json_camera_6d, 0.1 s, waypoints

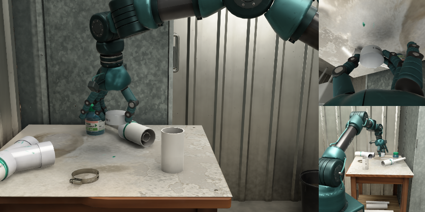R -120 25 1056, 3 92 39, -92 -13 36, 53, tips 0 -38 144, 35 88 140, 12 33 146, -12 34 146, -35 87 141. Camera 366, 1 -97 -23
{"arm": {"position": [-0.120, 0.025, 1.056], "rotation": [-0.381, 0.368, -0.848, -0.924, -0.125, 0.361], "gripper": 0.053, "thumb": [0.000, -0.038, 0.144], "index": [0.035, 0.088, 0.140], "middle": [0.012, 0.033, 0.146], "ring": [-0.012, 0.034, 0.146], "little": [-0.035, 0.087, 0.141]}}

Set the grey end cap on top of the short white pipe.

{"arm": {"position": [-0.090, -0.005, 1.019], "rotation": [-0.386, 0.367, -0.846, -0.921, -0.104, 0.375], "gripper": 0.039, "thumb": [0.000, -0.019, 0.140], "index": [0.035, 0.083, 0.143], "middle": [0.012, 0.017, 0.143], "ring": [-0.012, 0.018, 0.143], "little": [-0.035, 0.088, 0.140]}}
